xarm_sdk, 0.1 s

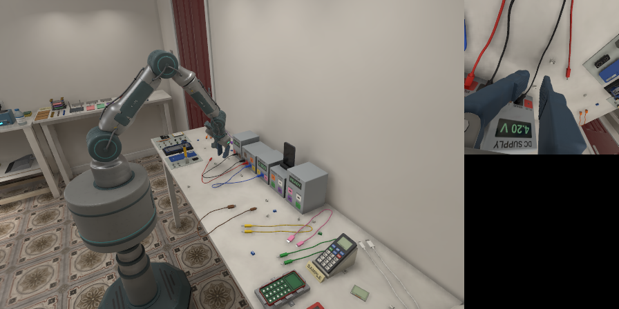R 599 83 78, 14 31 -94, -37 90 24, 23. Base. Camera 33 -1132 776, 41 78 -47, 87 -49 -5
arm.set_servo_cartesian([599.0, 82.8, 78.0, 165.5, 14.0, -161.3])
arm.set_gripper_position(221)
base.move(0.0, 0.0, 0.0)

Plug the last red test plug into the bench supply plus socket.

arm.set_servo_cartesian([582.6, 135.6, 73.1, 159.7, 9.5, -147.1])
arm.set_gripper_position(251)
base.move(-0.1, 0.0, 0.0)
